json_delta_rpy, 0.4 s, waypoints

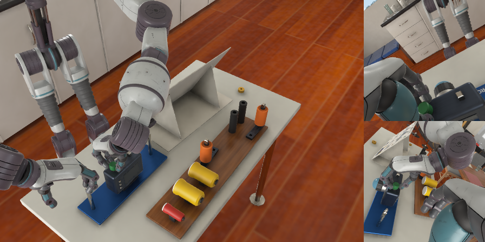R 764 -288 262, 0 0 -100, 10 99 0, 77, tips 22 9 153, 34 107 155, 9 106 155. L 662 -109 150, 0 0 -100, 94 34 0, 20, tips 21 -36 152, 34 -77 153, 9 -77 153. Base. Camera 1388 -403 1080, -56 45 -70, 63 78 0

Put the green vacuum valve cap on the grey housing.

{"right": {"position": {"x": -0.4, "y": -0.2, "z": 0.2}, "grip": 0.66, "thumb": {"thumb_x": -0.7, "thumb_y": -0.2, "thumb_z": 0.0}, "index": {"index_x": 0.0, "index_y": 0.3, "index_z": 0.0}, "middle": {"middle_x": 0.0, "middle_y": 0.6, "middle_z": -0.3}}, "left": {"position": {"x": -0.2, "y": 0.0, "z": 0.1}, "rotation": {"roll": -0.3, "pitch": 0.2, "yaw": 26.8}, "grip": 0.22, "thumb": {"thumb_x": 0.1, "thumb_y": 2.4, "thumb_z": 0.2}, "index": {"index_x": 0.4, "index_y": -4.3, "index_z": 0.0}, "middle": {"middle_x": 0.0, "middle_y": -4.4, "middle_z": 0.0}}, "base": {"forward": -0.4, "left": 0.5, "turn_left": 0.0}}
